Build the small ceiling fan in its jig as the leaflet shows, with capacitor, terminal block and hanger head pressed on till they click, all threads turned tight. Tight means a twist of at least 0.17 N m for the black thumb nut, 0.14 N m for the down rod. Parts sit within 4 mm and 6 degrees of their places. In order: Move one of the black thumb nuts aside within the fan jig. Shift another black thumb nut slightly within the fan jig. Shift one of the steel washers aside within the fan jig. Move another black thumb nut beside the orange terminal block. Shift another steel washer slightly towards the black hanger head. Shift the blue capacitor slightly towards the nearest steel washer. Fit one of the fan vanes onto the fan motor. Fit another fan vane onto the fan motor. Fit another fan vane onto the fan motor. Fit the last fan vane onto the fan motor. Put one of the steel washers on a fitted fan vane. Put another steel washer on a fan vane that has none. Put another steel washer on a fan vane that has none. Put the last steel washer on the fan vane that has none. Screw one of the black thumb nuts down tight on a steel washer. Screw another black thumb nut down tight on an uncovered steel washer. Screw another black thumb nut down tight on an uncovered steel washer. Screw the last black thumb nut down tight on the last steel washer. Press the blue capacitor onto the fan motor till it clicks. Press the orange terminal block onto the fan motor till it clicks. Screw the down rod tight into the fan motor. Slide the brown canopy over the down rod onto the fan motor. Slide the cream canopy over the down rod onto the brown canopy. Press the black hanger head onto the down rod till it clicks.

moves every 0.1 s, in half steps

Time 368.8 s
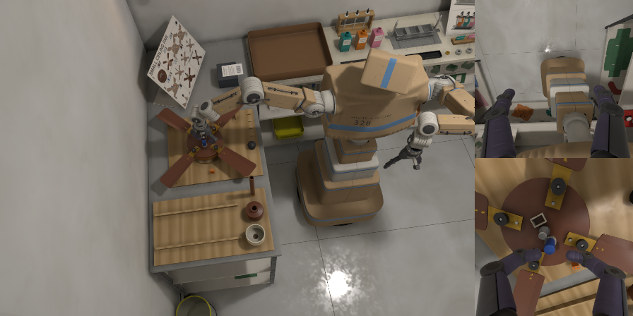C563 R437909484500600500594500466035t500474630i500525630e497819492 L661902441500600500401500489126t500575646i500426647e713824444

R616496474500452500500
R609498476498454499500
R568500485500472497500
R527500497500490497500
hold
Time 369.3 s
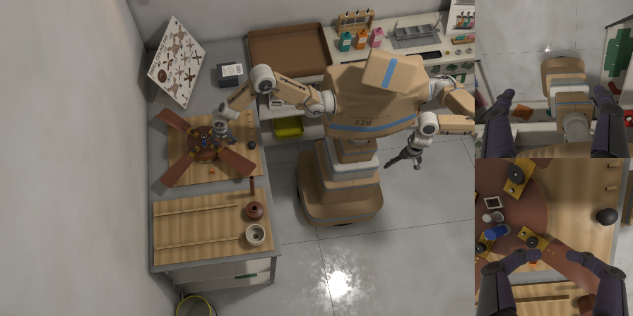C563 R458909478499600500600501496035t500474630i500525630e506805494 L661902441500600500401500489126t500575646i500426647e713824444

hold
hold
hold
B503497500
B512490500
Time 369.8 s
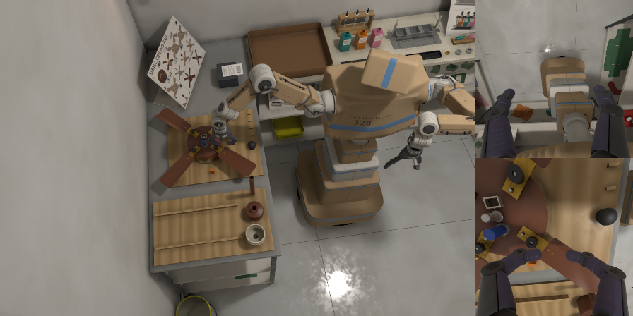C563 R458909478500600500600500496035t500474630i500525630e506805494 L661902441500600500401500489126t500575646i500426647e713824443

B523481500
B532473499
B536468499
R500498500 B537468500
B532473500
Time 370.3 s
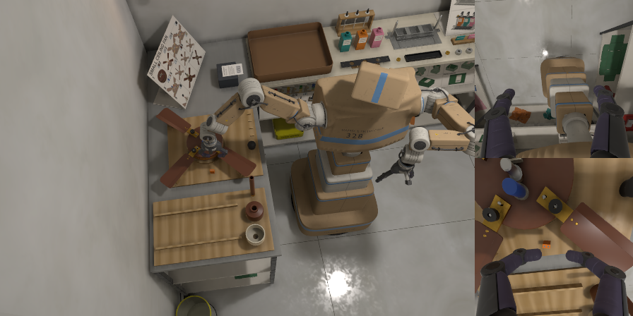C563 R445910460500600500600500496035t500474630i500525630e493806476 L648902423500600500401500489126t500575646i500426647e700824425

B522481500
hold
hold
hold
hold
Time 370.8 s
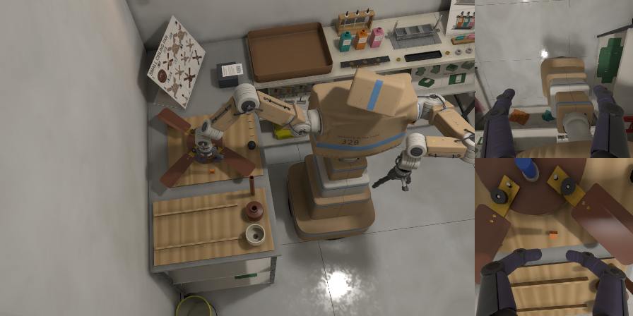C563 R442909455500600499600500496035t500474630i500525630e490805471 L645902418500600500401500489126t500575646i500426647e697824420

hold
hold
hold
hold
R503514503500502500500
